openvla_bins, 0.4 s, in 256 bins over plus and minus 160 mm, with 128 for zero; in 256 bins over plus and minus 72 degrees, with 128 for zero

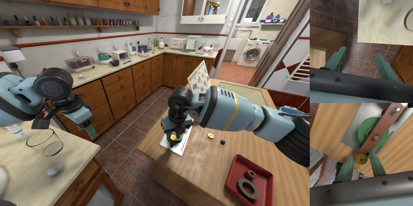R 83 154 466, 0 80 60, 96 -16 23, 36. L -268 111 408, 1 79 61, -87 -30 40, 69. Base. Head 9 37. Camera 487, 0 -80 -60

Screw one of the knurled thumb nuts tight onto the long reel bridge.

128 128 128 128 172 161 47 128 128 128 128 128 128 160 128 128 128 128 128
